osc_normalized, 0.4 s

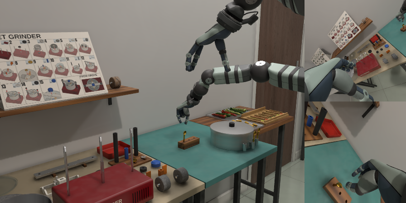R 701 -329 139, -1 -1 -100, 96 -27 -1, 10, tips 13 23 104, 12 56 105, 5 37 62, -8 34 55. L 402 211 479, 0 0 -100, -100 0 0, 81, tips 13 10 103, 18 -89 104, 3 -89 105, -11 -90 102. Base. Camera 159 973 573, 47 -85 -23, -88 -48 -2

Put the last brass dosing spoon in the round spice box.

[0.002, -0.002, -0.013, 0.000, 0.000, 0.000, 0.75, 0.000, 0.000, 0.000, 0.000, 0.000, 0.000, 0.000, 0.000, 0.000, 0.000, 0.000, 0.000, -0.003, -0.001, 0.001, 0.000, 0.000, 0.000, -1.00, 0.000, 0.000, 0.000, 0.000, 0.000, 0.000, 0.000, 0.000, 0.000, 0.000, 0.000, 0.000, 0.000, 0.000, 0.000]
